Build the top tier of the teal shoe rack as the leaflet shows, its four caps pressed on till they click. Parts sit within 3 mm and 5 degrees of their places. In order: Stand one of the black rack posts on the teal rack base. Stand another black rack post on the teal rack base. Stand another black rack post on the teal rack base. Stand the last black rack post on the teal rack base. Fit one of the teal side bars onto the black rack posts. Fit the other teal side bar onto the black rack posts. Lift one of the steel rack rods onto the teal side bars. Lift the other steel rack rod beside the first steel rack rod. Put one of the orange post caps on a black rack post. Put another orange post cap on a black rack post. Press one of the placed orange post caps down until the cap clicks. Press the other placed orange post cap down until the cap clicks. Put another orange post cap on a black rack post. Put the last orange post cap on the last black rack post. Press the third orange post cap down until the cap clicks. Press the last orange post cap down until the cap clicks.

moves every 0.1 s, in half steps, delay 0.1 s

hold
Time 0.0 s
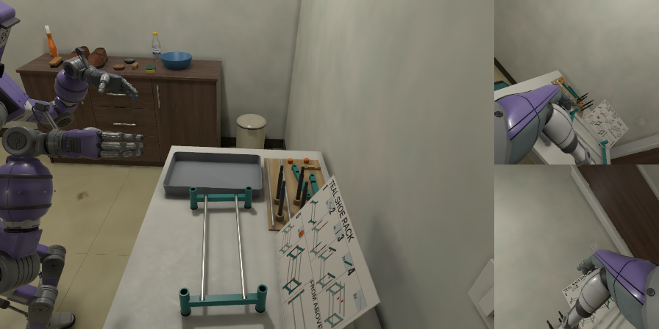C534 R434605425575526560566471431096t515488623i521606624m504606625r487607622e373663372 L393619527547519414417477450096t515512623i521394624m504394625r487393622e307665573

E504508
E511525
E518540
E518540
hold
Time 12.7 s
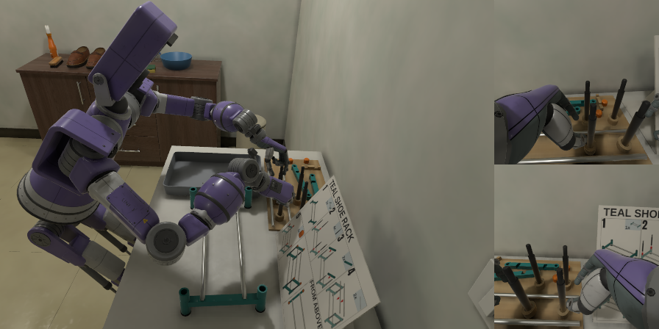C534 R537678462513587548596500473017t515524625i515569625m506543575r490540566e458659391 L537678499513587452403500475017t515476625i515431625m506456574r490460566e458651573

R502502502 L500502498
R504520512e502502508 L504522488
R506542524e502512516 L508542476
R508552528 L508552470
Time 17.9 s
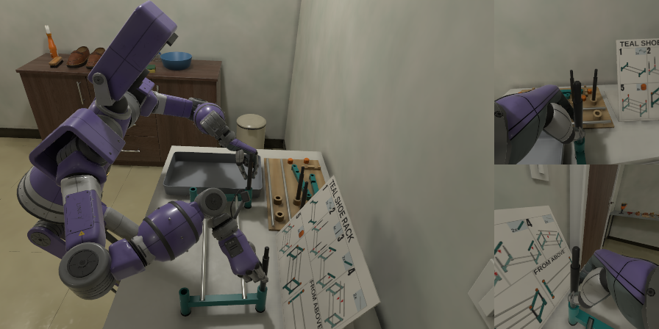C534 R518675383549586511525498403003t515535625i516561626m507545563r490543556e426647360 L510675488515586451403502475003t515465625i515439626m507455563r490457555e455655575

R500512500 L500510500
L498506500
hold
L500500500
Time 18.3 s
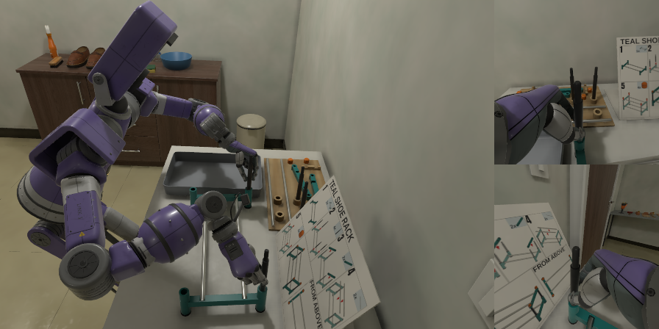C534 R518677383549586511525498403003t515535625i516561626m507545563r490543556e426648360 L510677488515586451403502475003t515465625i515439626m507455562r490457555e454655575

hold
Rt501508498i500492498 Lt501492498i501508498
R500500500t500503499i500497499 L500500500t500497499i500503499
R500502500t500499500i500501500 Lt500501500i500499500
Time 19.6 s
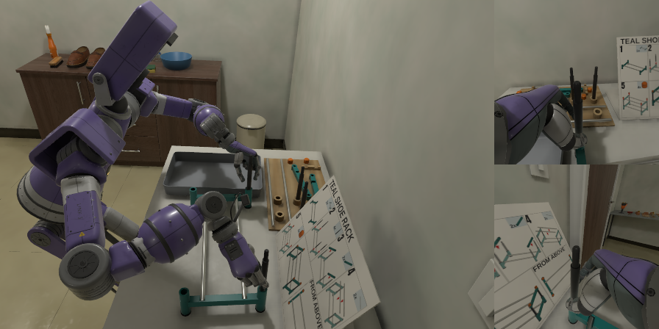C534 R518677383549586511525498403018t515524624i516570625m507543571r490540564e426648360 L510677488515586451403502475017t515476624i515430625m507457570r490459562e454655575

Lr500501503
L500498500m500499502r500501502
R498494498m500500501 L500496500
R490480498 L498490504m500500501
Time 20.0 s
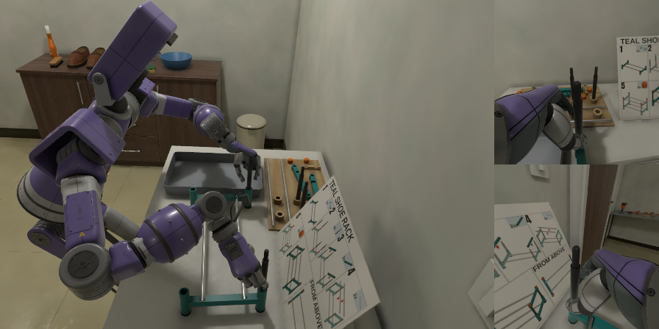C534 R518677383549586511525498403018t515524624i515570625m507543573r490540566e426648360 L510677488515586451403502475018t515476624i515430625m506456574r490460566e454655575

R482466496 L496484508
R474454494 L496478514
R472444492 L496476514
R478422494 L496474516
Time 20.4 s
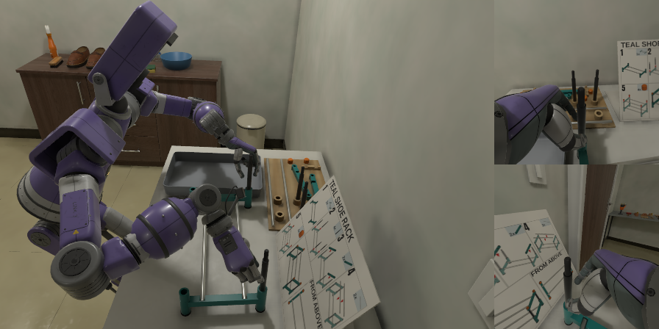C534 R513668382550586511525498403018t515524624i515570625m507543574r490540566e423643358 L509673491515586451403502475018t515476624i515430625m506457574r490460566e454653577

R486406496500500502500 L494474514
R492394498e524472502 L496472516e498478516
R496398500 L496474516
R500416500 L496478514
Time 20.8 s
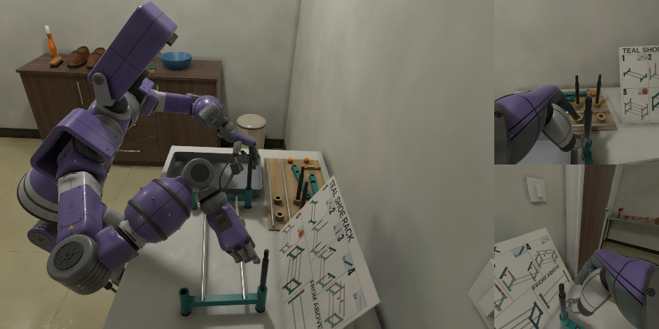C534 R511648381549586511525498403018t515524624i515570625m507543574r490540566e427638358 L509667494515586451403502475018t515476624i515430625m506457574r490460566e453649579

R502438500 L496482510
R500468500
R500490500
hold
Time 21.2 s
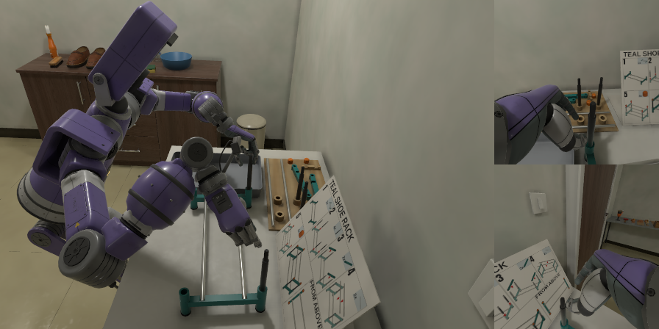C534 R511640381549586511525498403018t515524624i515570625m507543574r490540566e431636359 L508665495515586451403502475018t515476624i515430625m506457574r490460566e453648580

hold
B504502503
R500500500 B515508512
B529516524
B538521532
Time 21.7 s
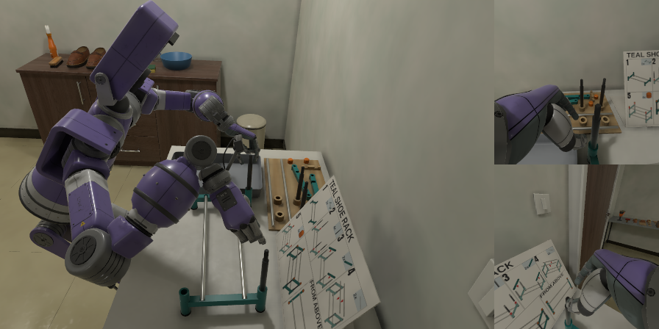C534 R516639385549586512527498404018t515524624i515570625m507543574r490540566e435636361 L510664499516586452404503473018t515476624i515430625m506457574r490460566e454648582

B539521532
L502500502 B530516524
B514507512
hold
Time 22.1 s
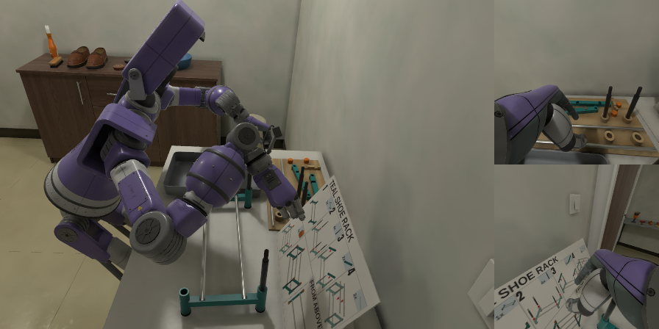C534 R539640406547587516535498406018t515524624i515570625m507543574r490540566e461637375 L524665518519586453406502465018t515476624i515430625m506457574r490460566e460648597

hold
hold
hold
hold
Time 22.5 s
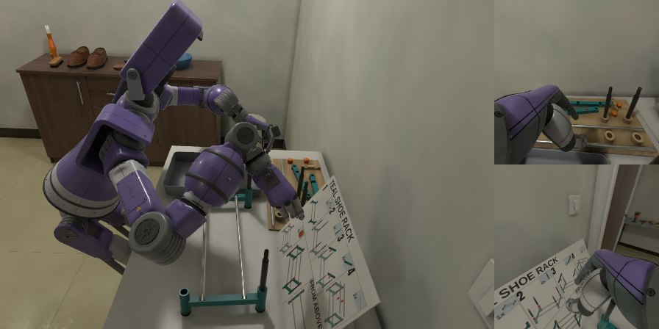C534 R537640404548586516535498406018t515524624i515570625m507543574r490540566e460636374 L523665517520586453406502465018t515476624i515430625m506457574r490460566e459648597

hold
hold
R504506502500498502500 L517506489502502500500
R508514503500496502500 L538514479502504502500
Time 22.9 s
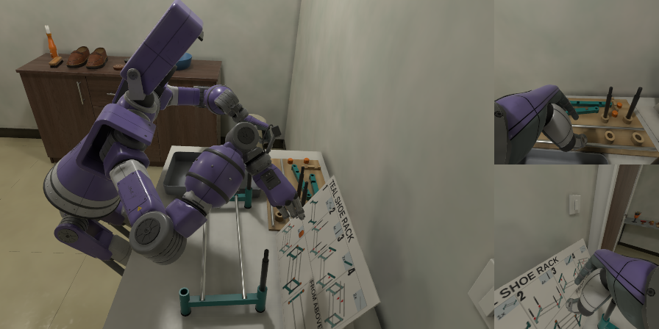C534 R538640405547587516535498406018t515524624i515570625m507543574r490540566e460637374 L524665517519586453406502466018t515476624i515430625m506457574r490460566e460648596

R514524503500492504500 L559522465504504502500
R516528503500490504500 L574526458504506502500
R517532508499488506500 L583530453506506503500
R519534508499488506500 L587530452506506503500e554502437
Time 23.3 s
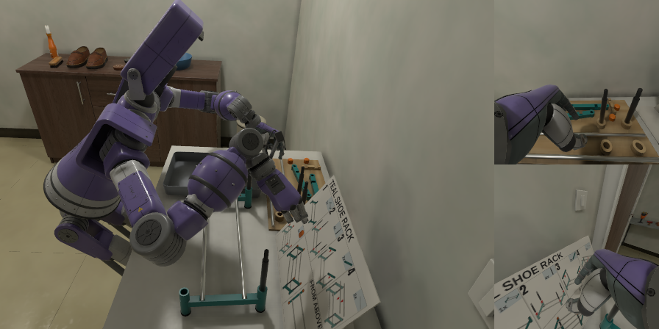C534 R541645406543588519541499409018t515524624i515570625m507543574r490540566e460638374 L538671509515588455405501470018t515476624i515430625m506457574r490460566e470651585

R520532506500488504500 L583530453506506503500
R516528505500490504500 L578528455504506502500
R510520503500492504500 L561522465504506500500
R508514505 L542514476502504500500
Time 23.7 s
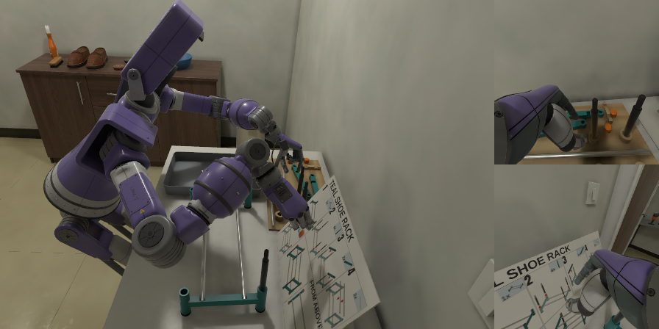C534 R544651407539590521548500412018t515524624i515570625m507543574r490540566e460640375 L553676500511590457403500474018t515476624i515430625m506457574r490460566e479651573

L523506490
R502502502500498500500 L508502497
hold
hold
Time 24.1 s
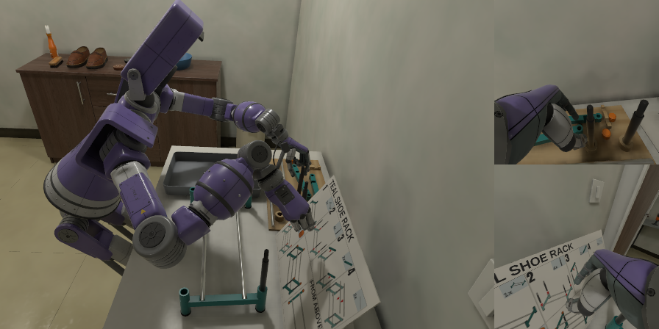C534 R544652407538590522549500413018t515524624i515570625m507543574r490540566e460641375 L556677498511590458403500475018t515476624i515430625m506457574r490460566e480651570

L503524488
L506546478
L506556472
L506546476t500498500i500502500e502516480
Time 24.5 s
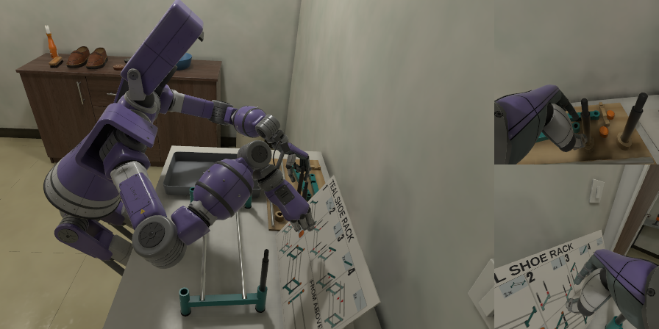C534 R544652407538590522549500413018t515524624i515570625m507543574r490540566e460640375 L557683496511590458403500475018t515476624i515430625m506457574r490460566e480653568

L503532484t500496500i500504500
L501520490
L500510496t500496500i500504500
Lt500497500i500504500
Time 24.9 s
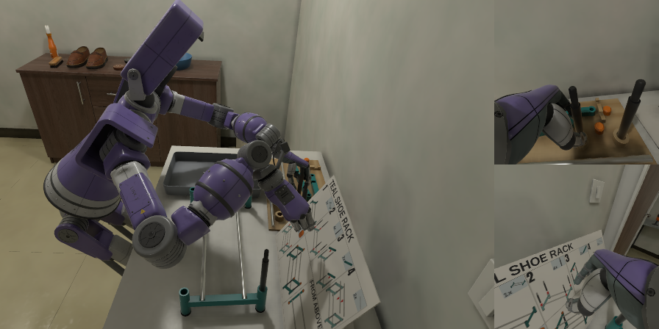C534 R544652407538590522549500413018t515524624i515570625m507543574r490540566e460640375 L558689492511590457403500475012t515472624i515433625m506457574r490460566e480656565

L500502500t500497500i500504500
Lt500497500i500504500
Lt500497500i500504500
Lt500497500i500504500
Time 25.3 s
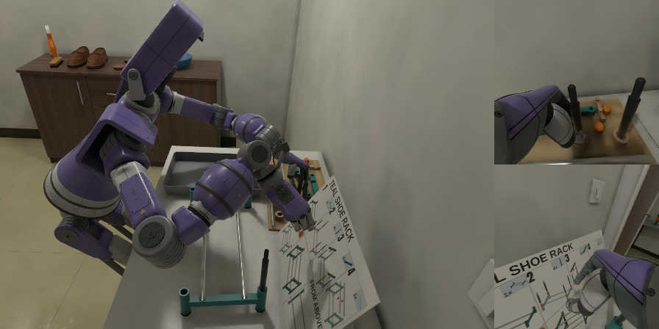C534 R544652407538590522549500413018t515524624i515570625m507543574r490540566e460640375 L558689492511590457403500475006t515468624i515438625m506457574r490460566e480656565

Lt500497500i501505500
R498500498 L500498500t499500500i500501500
R488500495500504500500 L500484500t500496498i501505498m500500499r500500499
R477500492500506500500 L500464500t501492497i501508497m500500497r500500497
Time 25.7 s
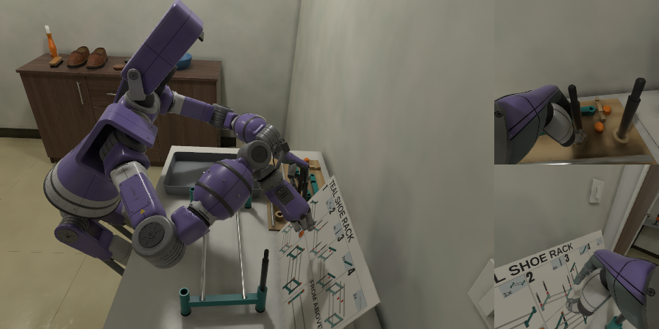C534 R544652407538590522549500413018t515524624i515570625m507543574r490540566e460640375 L558689492511590457403500475005t515468624i516440626m506457574r490460566e480656565

R459500486500510500500 L496444500
R446500479500512500500 L490430499t501492498m500500497r500500497
R440500479500514500500e450466471 L472426499m500500497r500500497e507466515
R444500479500514502500 L452428500m500500497
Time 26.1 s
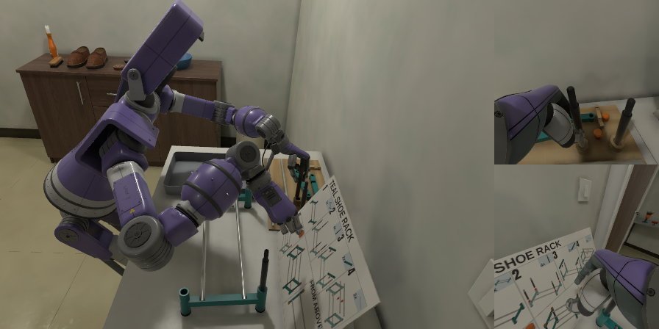C534 R535652404540590519542500409018t515524624i515570625m507543574r490540566e454638371 L556677492511590457403500475004t515467624i516441625m506456571r490460563e481652565

R453500484500512502500 L450440502m500500497r500500497
R465500487500508502500 L460456500
R483500492 L478478498m500500497r500499497
R494500497
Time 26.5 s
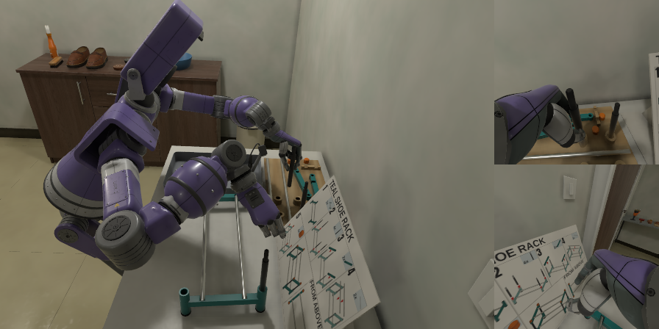C534 R526652400541590516536500407018t515524624i515570625m507543574r490540566e446631367 L547667492511590457403500475004t515467624i516441625m506456567r490460559e481647569

R500500500500500500500 Lm500500497r500499498
hold
L500500500m500499498r500499499
B499500505
B496499516
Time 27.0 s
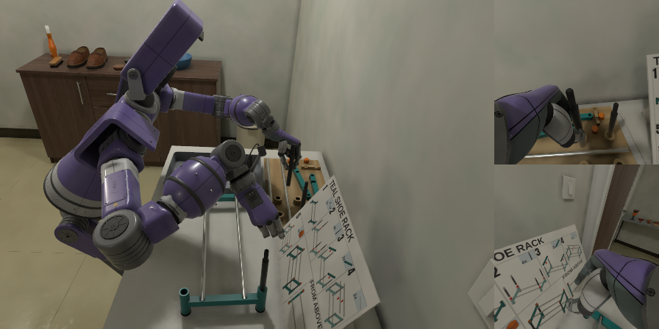C534 R526652400541590516535500406018t515524624i515570625m507543574r490540566e445631367 L547666492511590457403500475004t515467624i516441625m506455564r490458557e481647570

Lt502492498m500500499r500499499 B493499530
B490498544
B488498555
B486498565
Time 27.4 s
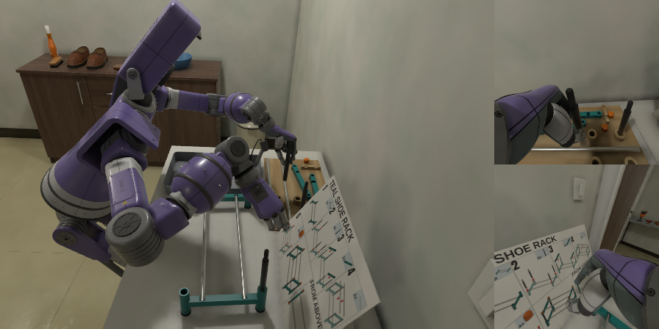C534 R531652412539590519544500410018t515524624i515570625m507543574r490540566e455631372 L543666505515590459406500466004t516467624i516441625m506455563r490457556e468647577

B485497573
B484497578
B483496581
B483497580
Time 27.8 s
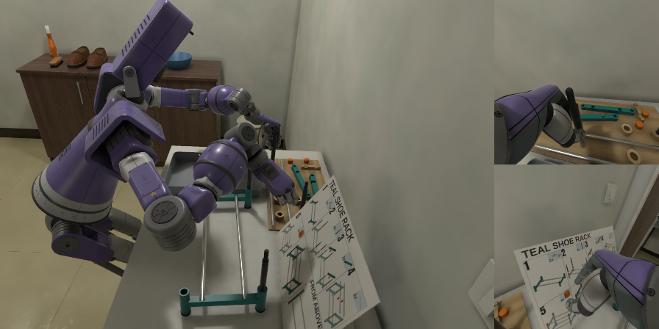C534 R538652439534590527562500421018t515524624i515570625m507543574r490540566e473631385 L530666533523590463415500447004t516467624i516441625m506455563r490457556e440647588

B484497576
B485497570
B487497562
B489498552
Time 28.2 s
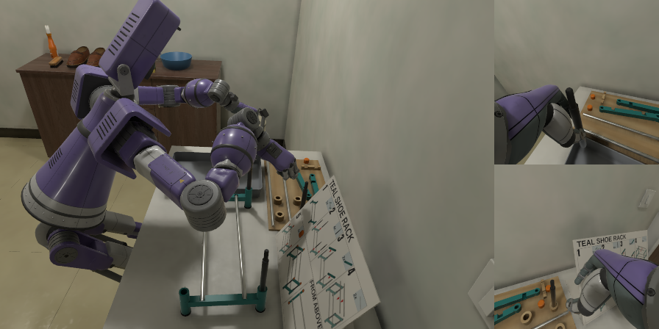C534 R539652465528590533576500435018t515524624i515570625m507543574r490540566e483631397 L513666555530590468427500432004t516467624i516441625m506455563r490457556e419647592

R500500500 L500500500 B491499540
B494499527
B497500513
hold
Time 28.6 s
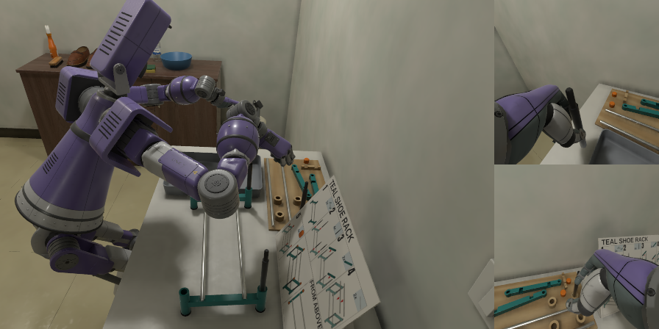C534 R537652481524590536583500444018t515524624i515570625m507543574r490540566e490631407 L500666568534590472436500423004t516467624i516441625m506455563r490457556e402647593

hold
hold
hold
R516500482500506500500
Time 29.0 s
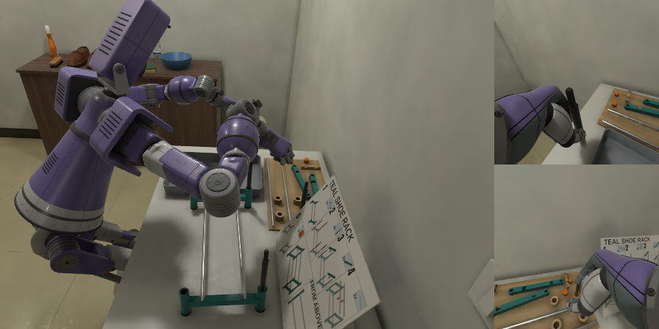C534 R537652482524590537583500445018t515524624i515570625m507543574r490540566e490631407 L499666568534590472436500423004t516467624i516441625m506455563r490457556e401647593

R534500464500514500500
R555500442500524500500
R566506430500530500500
R557534441500534500500 Lt500492498
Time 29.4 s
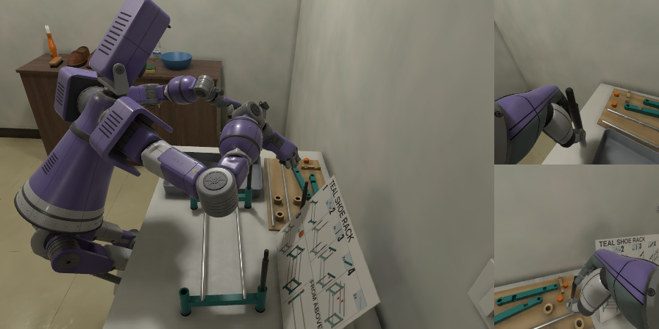C534 R543652475527590534578500438018t515524624i515570625m507543574r490540566e489628405 L499666568534590472436500423004t516467624i516441625m506455563r490457556e401647593

R538566459500536500500
R516592482498534499500
R504602495498532499500
R499584502498526499500
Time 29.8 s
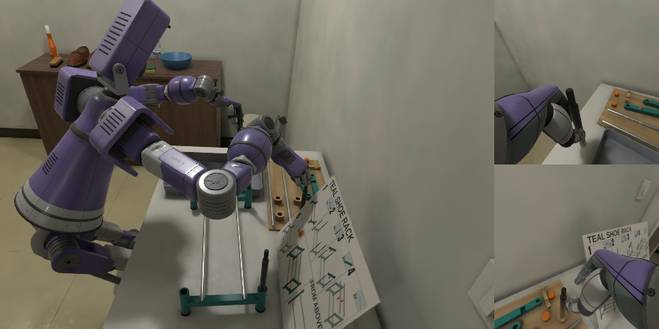C534 R552664466534590527561500421018t515524624i515570625m507543574r490540566e489631405 L499666568534590472436500423004t515467624i516441625m506455563r490457556e401647593

R499564502500518500500
R499534502500510500500
hold
hold
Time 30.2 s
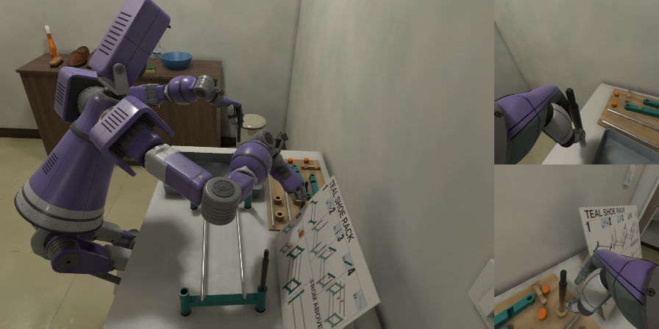C534 R552677466538590521549500413018t515524624i515570625m507543574r490540566e490639409 L499666568534590472436500423004t515467624i516441625m506455563r490457556e401647593

hold
R510522506
R521544510e505520515
R524556513
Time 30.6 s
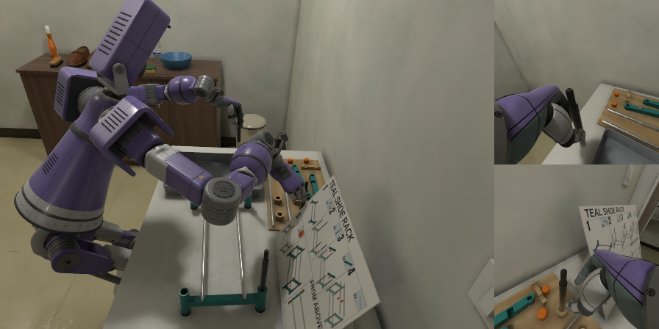C534 R553680467538590521549500413018t515524624i515570625m507543574r490540566e491642411 L499666568534590472436500423004t515467624i516441625m506455563r490457556e401647593

R522546511t500502500i500498500
R513534509t500504500i500496500
R508520507
R503510503t500504500i500496500
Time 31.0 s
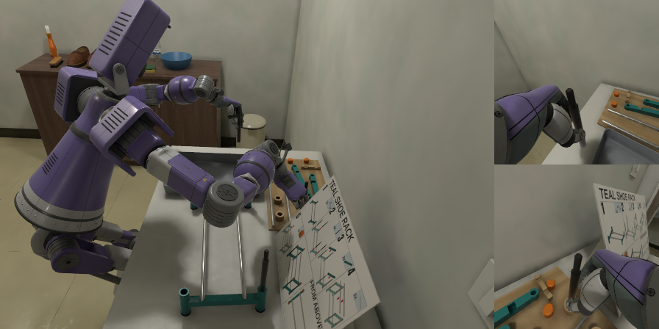C534 R557688468538590521549500413015t515525624i515568625m507543574r490540566e492645414 L499666568534590472436500423004t515467624i516441625m506455563r490457556e401647593

Rt500503500i500496500
Rt500503500i501496500
Rt500503500i501496500
Rt500503500i501496500
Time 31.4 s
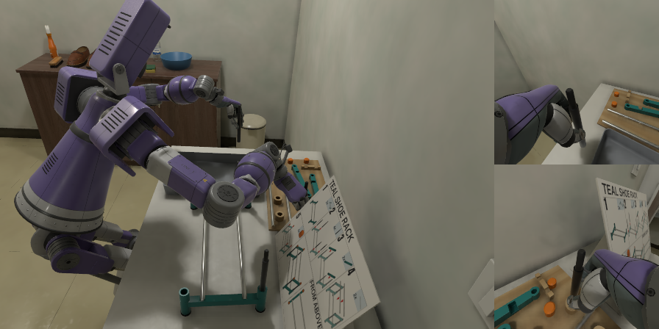C534 R557689469538590521549500413008t515530624i516563625m507543574r490540566e492646414 L499666568534590472436500423004t515467624i516441625m506455563r490457556e401647593

Rt500503500i500496500
R500496500t500503500i500496500 L498500499
R500480500t500501499i500498499 L494496495
R500458500t500506498i501495498m500500498r500500498 L485494490
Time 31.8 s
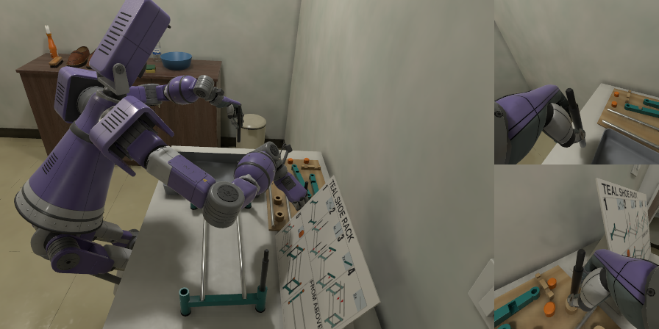C534 R557689469538590521549500413005t515532624i516560626m507543574r490540566e492646414 L499666568534590472436500423004t515467624i516441625m506455563r490457556e401647593

R499438502500496500500t500508497i501493497m500500497r500500497 L476488485503500500500
R496426507500490500500m500500497 L470486479504500501500
R494418516500480500500t501507498m500500497r500500497 L466482475504500501500
R490420526500470500500m500500497r500500497 L463482473504500501500
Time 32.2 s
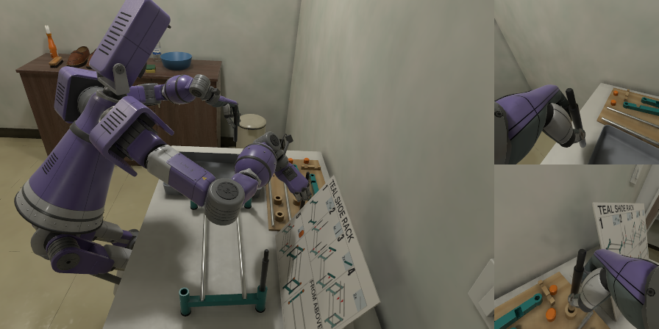C534 R557678469538590523552500415004t515533623i516559625m507544571r490540563e492642413 L495664565534590473436501423004t515467624i516441625m506455563r490457556e400647594

R491420529500464500500m500500497 L464484474504500501500
R491426529500462500500m500500497r500500497e499468489 L470486479
R492440525500470500500e501474493 L479490484502500501500
R494456519500478500500m500500497r500501497 L485492490502500501500
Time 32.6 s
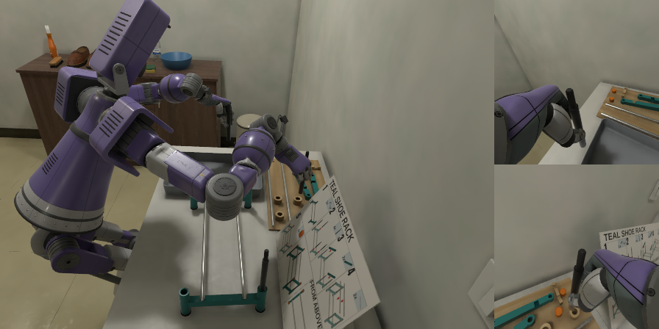C534 R554660476530590531572500431004t515533624i516559625m507544567r490540559e492635411 L487660560534591476436503423004t515467624i516441625m506455563r490457556e399646595

R498478511500488500500 L492496493
Rm500500497r500501498
R500500500
hold
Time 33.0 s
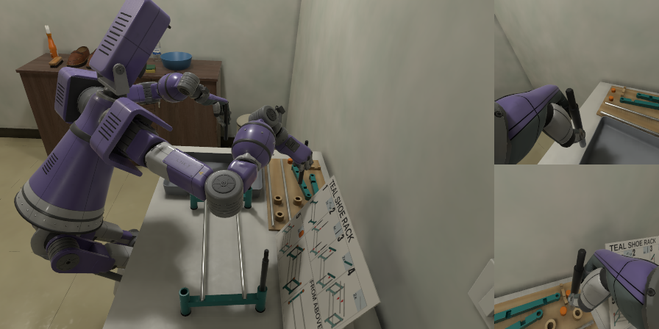C534 R554656478528590533577499437004t515533624i516559625m507544564r490541557e493635411 L486660559533591477436503423004t515467624i516441625m506455563r490457556e399646595

Rm500501499r500502499 B500500499
B496502493
B490505481
B482509467
R496496499500500500500 B475513453
